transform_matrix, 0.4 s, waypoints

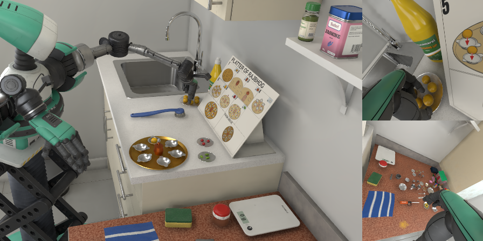R 382 -317 249, 0 0 -100, 100 0 0, 96, tips 15 -12 123, 21 106 124, 4 106 125, -13 107 122, -28 104 102. L 499 577 31, -1 1 -100, -1 -100 -1, 20, tips 15 -22 124, 15 -71 126, 6 -43 74, -10 -40 66, -21 -39 60. Base. Camera 847 -973 813, -21 84 -50, 96 28 6
right matrix: 0.000 1.000 -0.001 0.382 1.000 0.000 0.000 -0.317 0.000 -0.001 -1.000 0.249; gripper: 0.096; thumb: 0.015 -0.012 0.123; index: 0.021 0.106 0.124; middle: 0.004 0.106 0.125; ring: -0.013 0.107 0.122; little: -0.028 0.104 0.102
left matrix: 1.000 -0.009 -0.010 0.499 -0.009 -1.000 0.009 0.577 -0.010 -0.009 -1.000 0.031; gripper: 0.020; thumb: 0.015 -0.022 0.124; index: 0.015 -0.071 0.126; middle: 0.006 -0.043 0.074; ring: -0.010 -0.040 0.066; little: -0.021 -0.039 0.060
base: 0.000 0.000 0.000

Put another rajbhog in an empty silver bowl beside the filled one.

left matrix: 1.000 -0.009 -0.009 0.500 -0.009 -1.000 0.009 0.577 -0.009 -0.009 -1.000 0.024; gripper: 0.008; thumb: 0.015 -0.030 0.124; index: 0.015 -0.062 0.126
